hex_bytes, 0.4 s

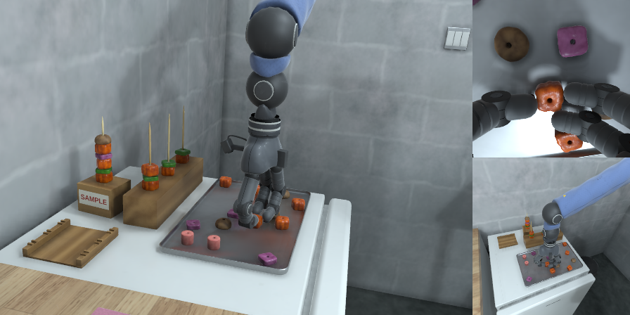R 66 401 847, 1 100 1, 48 -1 88, 18, tips 0 -25 159, 15 21 160, -15 11 161. Base. Camera 419, 2 31 95, 100 -6 0

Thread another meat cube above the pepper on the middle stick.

7FE8057D1800800800EBB80082D7F68007E67EF8008127FC800800800
